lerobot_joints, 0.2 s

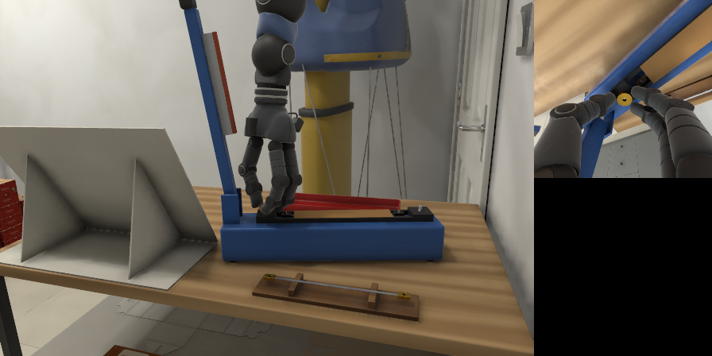R joints 26 107 -79 90 -38 7 97, 252 -1004 109, -3 -13 -99, 97 -25 0, 24, tips 0 -24 176, 15 22 178, -15 23 178. Torso joints 909. Base. Camera 693 -1597 356, -57 78 -27, 81 58 -4
{"j1.pos": 25.5, "j2.pos": 106.9, "j3.pos": -78.7, "j4.pos": 90.1, "j5.pos": -38.5, "j6.pos": 7.2, "j7.pos": 97.1, "grip.pos": 16, "thumb_x.pos": 0.0, "thumb_y.pos": -24.0, "thumb_z.pos": 176.4, "index_x.pos": 15.2, "index_y.pos": 22.4, "index_z.pos": 177.6, "middle_x.pos": -15.2, "middle_y.pos": 22.9, "middle_z.pos": 178.2, "t1.pos": 908.9, "forward.pos": 0.0, "left.pos": 0.0, "turn_left.pos": 0.0}

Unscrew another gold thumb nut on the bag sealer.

{"j1.pos": 28.1, "j2.pos": 105.4, "j3.pos": -78.2, "j4.pos": 88.2, "j5.pos": -44.4, "j6.pos": 7.8, "j7.pos": 117.3, "grip.pos": 17, "thumb_x.pos": 0.0, "thumb_y.pos": -24.6, "thumb_z.pos": 176.4, "index_x.pos": 15.2, "index_y.pos": 22.9, "index_z.pos": 177.6, "middle_x.pos": -15.2, "middle_y.pos": 23.6, "middle_z.pos": 178.2, "t1.pos": 908.9, "forward.pos": 0.0, "left.pos": 0.0, "turn_left.pos": 0.0}
